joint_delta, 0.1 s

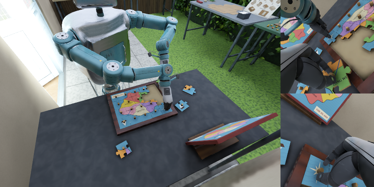R joints 86 -6 -91 56 43 -95 108, 603 -13 46, -1 -2 -100, 71 -70 1, 13, tips 15 27 125, 16 64 126, 7 44 69. L joints 83 54 -87 125 49 -60 46, 467 145 79, 0 1 -100, -84 54 1, 0, tips 15 -35 125, 16 -58 126, 6 -43 69. Torso joints 257. Base. Camera 796 -450 677, -45 49 -75, 74 67 -1

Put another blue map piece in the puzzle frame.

R524598505646504506454504t500499500i500504500m500499503 L497401502492449418606499t500494499i501506498m500500500 B500500500
